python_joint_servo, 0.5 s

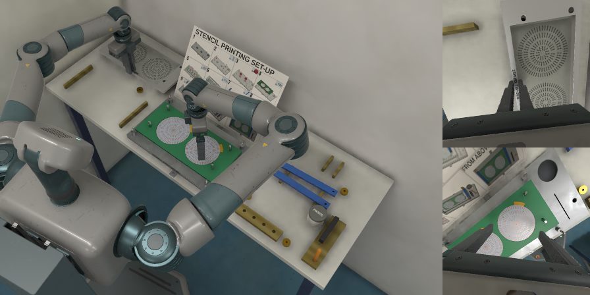R joints 102 26 -105 110 -84 77 -41, 546 -73 87, 1 0 -100, -83 -55 -1, 128. L joints 88 37 -94 58 -89 84 -79, 761 378 37, 0 0 -100, 98 -19 0, 13. Torso joints 681. Base. Camera -203 -545 1339, 50 26 -83, 46 -89 0
right.servo_j([1.774, 0.448, -1.831, 1.923, -1.467, 1.344, -0.714])
right.gripper.move(0.128)
left.servo_j([1.534, 0.641, -1.646, 1.016, -1.547, 1.470, -1.386])
left.gripper.move(0.013)
torso.move(0.681)
base.move(0.000, 0.000, 0.000)

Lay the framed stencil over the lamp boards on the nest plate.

right.servo_j([1.781, 0.528, -1.840, 1.938, -1.467, 1.352, -0.712])
right.gripper.move(0.080)
left.servo_j([1.582, 0.650, -1.639, 1.037, -1.535, 1.517, -1.374])
left.gripper.move(0.008)
